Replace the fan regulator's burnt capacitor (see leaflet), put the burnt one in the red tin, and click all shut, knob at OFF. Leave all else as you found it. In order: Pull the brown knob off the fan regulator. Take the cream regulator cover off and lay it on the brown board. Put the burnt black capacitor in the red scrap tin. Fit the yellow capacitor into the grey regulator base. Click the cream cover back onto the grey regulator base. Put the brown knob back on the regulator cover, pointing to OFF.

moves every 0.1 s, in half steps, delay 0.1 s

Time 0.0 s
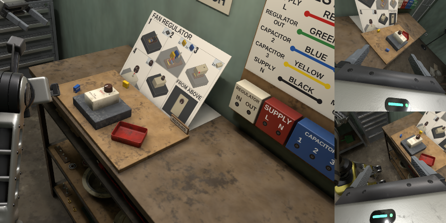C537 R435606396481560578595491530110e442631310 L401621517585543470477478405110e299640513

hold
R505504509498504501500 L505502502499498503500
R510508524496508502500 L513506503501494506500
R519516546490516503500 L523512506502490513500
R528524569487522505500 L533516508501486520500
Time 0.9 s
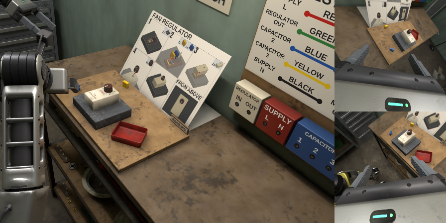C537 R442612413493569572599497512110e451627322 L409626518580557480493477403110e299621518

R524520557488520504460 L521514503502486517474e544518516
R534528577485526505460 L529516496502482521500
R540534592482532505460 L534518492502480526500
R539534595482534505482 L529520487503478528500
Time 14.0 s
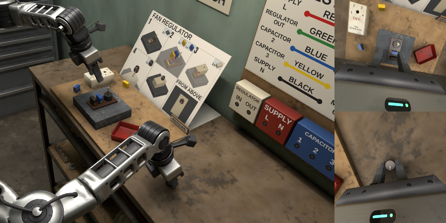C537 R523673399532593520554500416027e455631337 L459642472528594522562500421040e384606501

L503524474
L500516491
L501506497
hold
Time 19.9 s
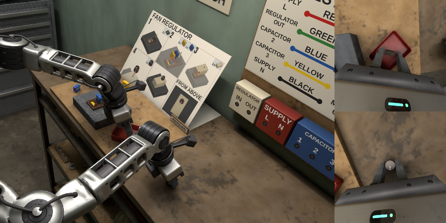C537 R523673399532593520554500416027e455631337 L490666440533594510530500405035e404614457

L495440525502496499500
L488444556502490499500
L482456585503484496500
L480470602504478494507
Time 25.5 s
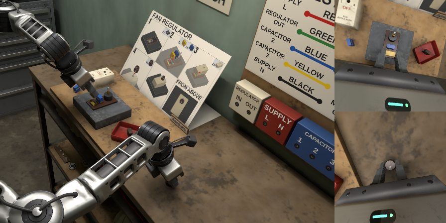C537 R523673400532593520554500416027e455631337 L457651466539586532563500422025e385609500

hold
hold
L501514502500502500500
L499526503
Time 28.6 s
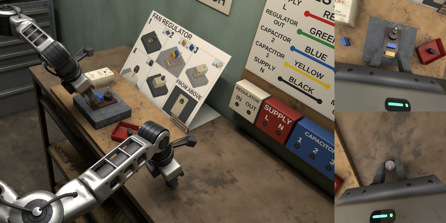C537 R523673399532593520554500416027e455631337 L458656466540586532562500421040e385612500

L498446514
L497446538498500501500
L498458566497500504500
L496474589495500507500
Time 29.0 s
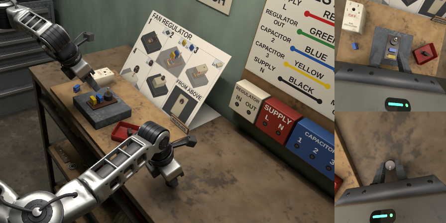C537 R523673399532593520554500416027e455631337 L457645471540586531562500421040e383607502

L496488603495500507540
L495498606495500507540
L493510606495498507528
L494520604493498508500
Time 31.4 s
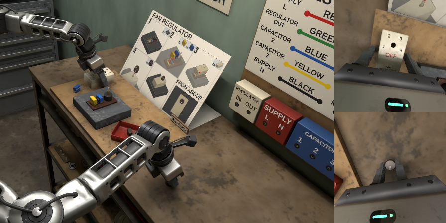C537 R523673399532593520554500416027e455631337 L455669515528593522562500422082e368619514

L500500500500500500460
L500500500500500500460
L500500500500500500460
L500500500500500500490
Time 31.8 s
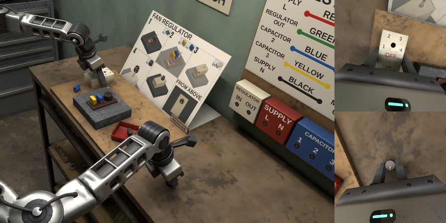C537 R523673399532593520554500416027e455631337 L455670515528593522562500422058e368619514

L500500500500500500490
L500500500500500500490
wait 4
L500490500
L500476500
L500452500
L501434497
L504424482
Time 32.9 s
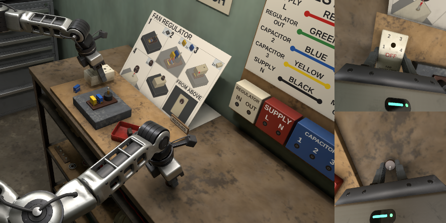C537 R523673399532593520554500416027e455631337 L455664515528593523562500422058e368617514

L507426465
L512432440
L517442422e532464475
L520456411
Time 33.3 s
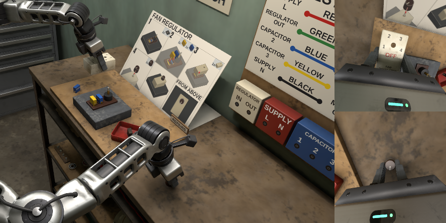C537 R523673400532593520554500416027e455631337 L456649508528593522562500422058e372610512

L520466407
L520476402
L520484402
L520498411
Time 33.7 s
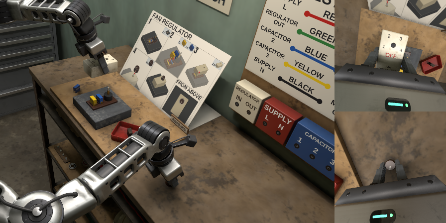C537 R523673400532593520554500416027e455631337 L461641488528593523562501422058e381604504

L516510425
L511518450
L505520475
L501514493497500499500
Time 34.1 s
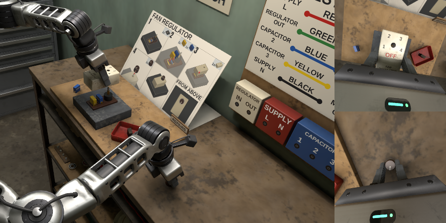C537 R523673399532593520554500416027e455631337 L464642472527593523562501422058e388604496

hold
L500500500
hold
L500502500
L500514500
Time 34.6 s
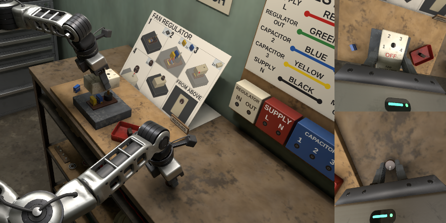C537 R523673399532593520554500416027e455631337 L464644471528594522562500422058e388605496

L500528500
L500542500
L500550500
L500548500
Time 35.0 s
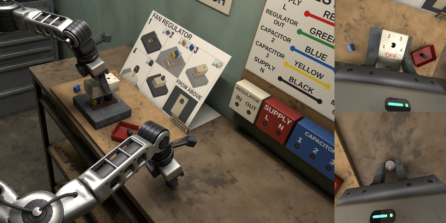C537 R523673399532593520554500416027e455631337 L464649471528594522562500422058e388608497

L500540500
L500532500
L500524500
L500518500
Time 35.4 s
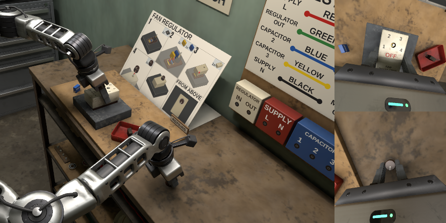C537 R523673399532593520554500416027e455631337 L464659471528594522562500422058e388612497

L500516500
hold
L500510500500500500500
hold
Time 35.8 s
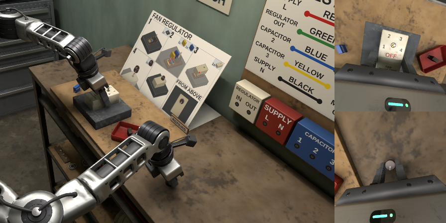C537 R523673399532592520554500416027e455631337 L464661471528593522562500422058e388613497

hold
L500504500
L500500500
L502498499
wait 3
L500498500500500500524
hold
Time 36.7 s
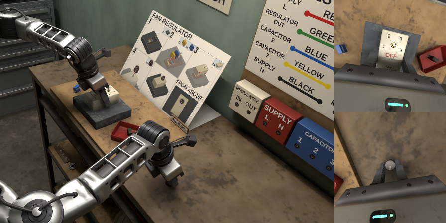C537 R523673400532593520554500416027e455631337 L464661471528593522562500422059e388613497

hold
hold
R500494500 L500494500
R500480500 L500482500
R497464504500498500500 L500462500
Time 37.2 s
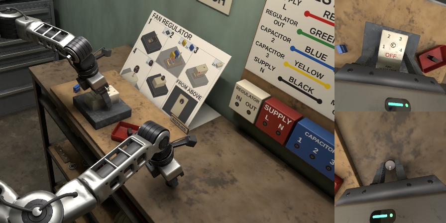C537 R523673399532593520554500416027e455631337 L464660471528593522562500422082e388613497

R490452512 L500440500
R479444529501494502500 L488428506
R464438552501490502500 L467424519498500501500
R452440569500488500500 L443434538499502503500
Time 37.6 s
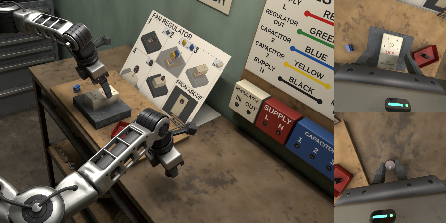C537 R521663402531593521556500417027e456627338 L463649471528593522562500422082e387607497

R443448578500488500500 L422454550497504504500
R440456582500488500500 L411472554497504504500
R440462584500488500500 L405482557497504504500
R438466585500488500500 L405490559496504506500
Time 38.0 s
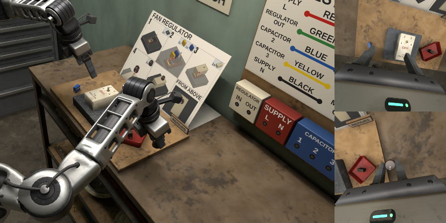C537 R508650421529592524564500423027e459623349 L446637482527594520560500420082e370604512

R438470585500488500500 L405496559496504506500
R437474588500488500500 L407500556496504506500
R437478588500488500500 L414502552498504505500
R437480588501488502500 L431504541498504505500
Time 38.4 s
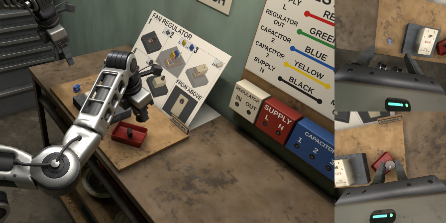C537 R496645437527593526570500428027e459621359 L428636493525595517558500418082e356605520

R435482589501488502500 L454504528
R435486589500488500500 L476502514499502503500
R435492589500488500500 L490500507
R438498585502488499500
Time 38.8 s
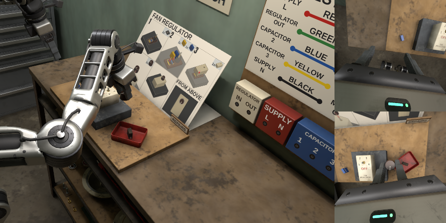C537 R482641456524593528576500435027e457617375 L417636500523596516556500417082e344607524

R443506578502488499500
R455512561500490500500
R472518539500492500500
R487518518
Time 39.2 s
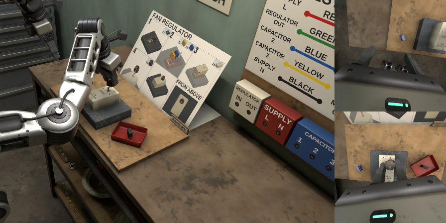C537 R470642473522593530581500441027e452616388 L417636500523596516556500417082e344607524

hold
hold
hold
R500508500
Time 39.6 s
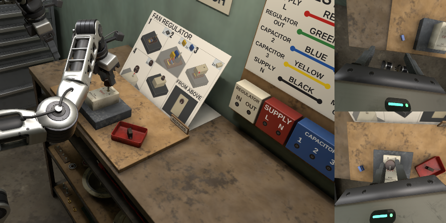C537 R469644475522593531582500443027e451617390 L417636500523596516556501417082e344607524

R500516500
R502520499
R502518499
R500516500
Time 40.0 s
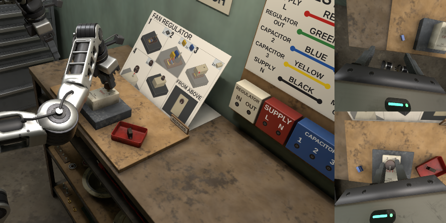C537 R469648475521593531582500443027e451618389 L417636500523596516556501417082e344607524

R500518500
R500518500
R500516500e498514501
R500512500e498512501
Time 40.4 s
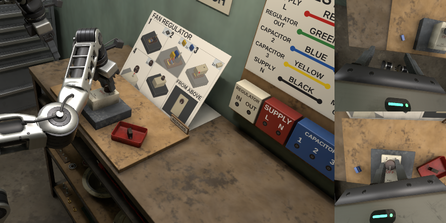C537 R469650475522592531582500443027e451621389 L417636500523596516556501417082e344607524

Re499508498
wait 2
R500504500
R500498500
hold
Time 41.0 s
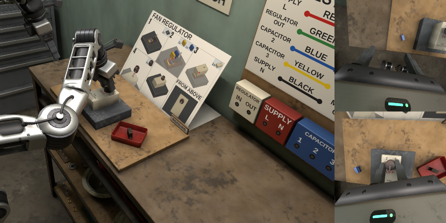C537 R469650475522592532582500443027e451621389 L417636500523596516556501417082e344607524

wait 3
R500496500
hold
hold
R500496500500500500525
hold
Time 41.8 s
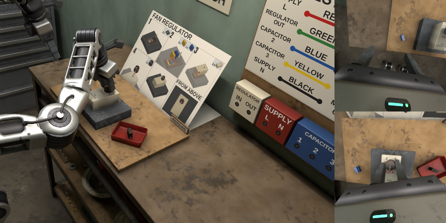C537 R469650475521593531582500443027e451621389 L417636500523596516556501417082e344607524

hold
hold
R500496500
R500486500
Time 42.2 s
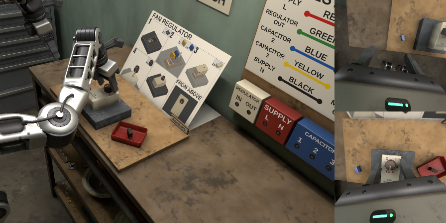C537 R469650475522593531582500443052e451620389 L417636500523596516556501417082e344607524

R500472500
R500460500
R499444498
R495426494
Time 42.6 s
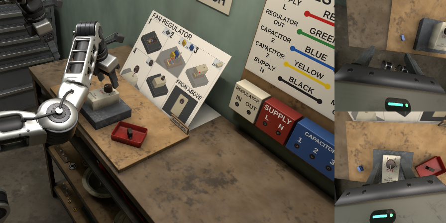C537 R469643475521593531582500443052e451615390 L417636500523596516556501417082e344607524

R492412488
R487406482
R487420479
R490444485
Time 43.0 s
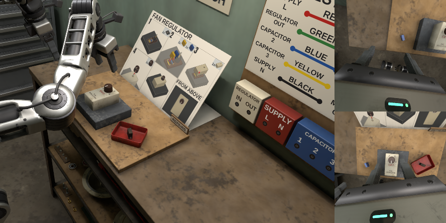C537 R467627472521593531582500443052e450607391 L417636500523596516556501417082e344607524

R495470491
R498488496
hold
hold
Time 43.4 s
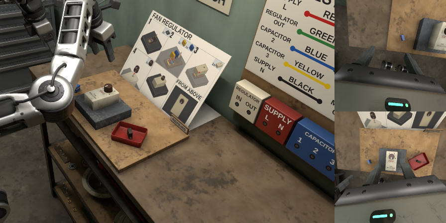C537 R465618470521593531582500443052e450603390 L417636500523596516556500417082e344607524

hold
hold
R500504500
hold
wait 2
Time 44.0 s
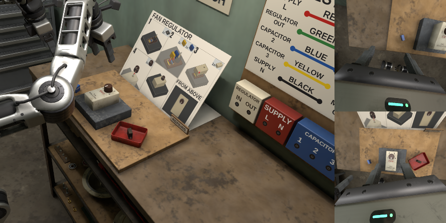C537 R466619470521593531582500443052e450603390 L417636500523596516556501417082e344607524

hold
hold
hold
hold
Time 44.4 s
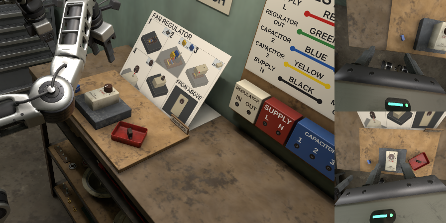C537 R466619470521593531582500443052e450603390 L417636500523596516556501417082e344607524

hold
hold
hold
hold
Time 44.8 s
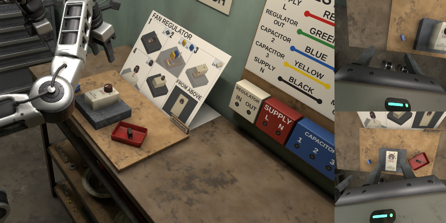C537 R466619470521593531582500443052e450603390 L417636500523596516556501417082e344607524

done
